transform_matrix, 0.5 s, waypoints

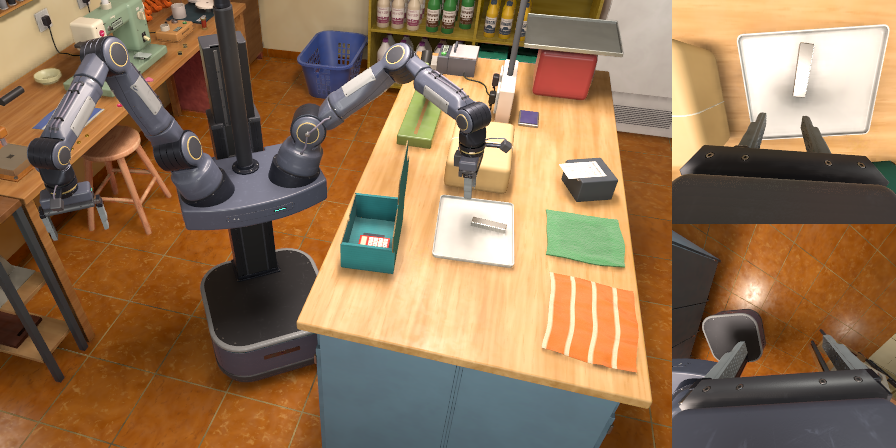R 327 -476 1005, 0 0 -100, 0 -100 0, 110. L 456 550 952, 6 7 -100, 76 -65 0, 50. Base. Camera 1561 -210 1938, -72 24 -65, 33 95 -2
right matrix: 1.000 0.001 -0.001 0.327 0.001 -1.000 0.001 -0.476 -0.001 -0.001 -1.000 1.005; gripper: 0.110
left matrix: 0.643 0.763 0.060 0.456 0.760 -0.646 0.071 0.550 0.093 0.000 -0.996 0.952; gripper: 0.050
base: 0.000 0.000 0.000

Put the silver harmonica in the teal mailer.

right matrix: 1.000 0.001 0.000 0.327 0.001 -1.000 0.001 -0.477 0.000 -0.001 -1.000 1.005
left matrix: 0.659 0.749 0.075 0.518 0.744 -0.663 0.088 0.584 0.116 -0.002 -0.993 0.938
